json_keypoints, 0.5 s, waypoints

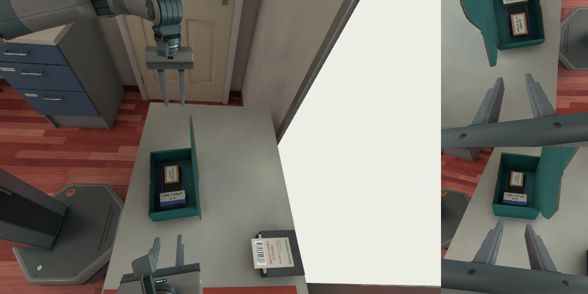R 672 -197 192, -10 61 -78, 99 12 -4, 40. L 643 228 235, 0 -19 -98, -99 -15 3, 40. Base. Camera 751 -271 713, 8 55 -83, 100 -2 8
{"right": {"points": [684.4, -270.5, 285.7, 641.9, -200.7, 192.8, 701.7, -193.2, 190.7]}, "left": {"points": [643.5, 250.4, 352.5, 613.7, 223.1, 235.6, 673.3, 232.1, 233.8]}, "base": [0.0, 0.0, 0.000]}

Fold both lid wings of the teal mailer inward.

{"right": {"points": [755.0, -204.2, 248.8, 714.4, -136.0, 154.8, 768.0, -127.8, 153.2]}, "left": {"points": [692.9, 218.4, 296.9, 665.1, 191.4, 179.8, 721.4, 199.8, 178.3]}}
